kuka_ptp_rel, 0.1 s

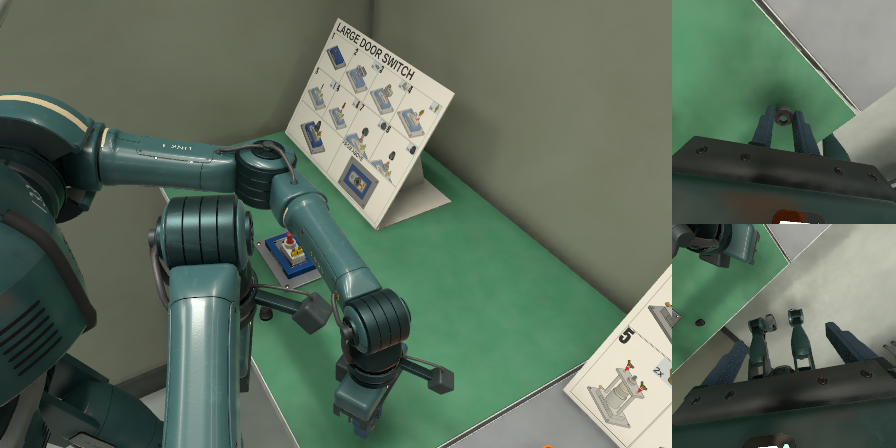R joints 88 31 -61 120 -77 115 -88, 337 -103 229, 0 0 -100, 0 -100 0, 110. L joints 81 5 -89 72 -99 87 32, 490 -37 31, 0 -1 -100, -57 -82 0, 25. Torso joints 379. Base. Camera 415 -424 721, 5 76 -65, 100 -6 1

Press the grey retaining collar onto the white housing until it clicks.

L: PTP_REL {A1 1.33, A2 2.90, A3 0.97, A4 3.80, A5 1.15, A6 1.57, A7 0.78}
L: GRIP(13.5)
